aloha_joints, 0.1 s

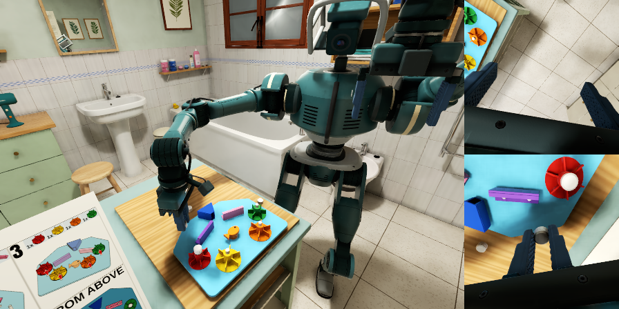R joints 88 41 -85 68 -93 92 -80, 575 -300 106, 0 0 -100, 96 28 0, 19. L joints 144 26 -112 88 -43 97 -124, 402 108 383, 0 0 -100, 0 100 0, 110. Torso joints 336. Base. Camera 885 11 527, -78 -40 -48, -43 90 -5
[2.510, 0.446, -1.951, 1.538, -0.753, 1.699, -2.162, 1.00, 1.528, 0.711, -1.483, 1.181, -1.629, 1.611, -1.390, 0.17, 0.336, 0.000, 0.000, 0.000]

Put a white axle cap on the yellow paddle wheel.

[2.511, 0.446, -1.950, 1.536, -0.752, 1.701, -2.162, 1.00, 1.534, 0.610, -1.490, 1.198, -1.627, 1.613, -1.349, 0.00, 0.334, 0.000, 0.000, 0.000]
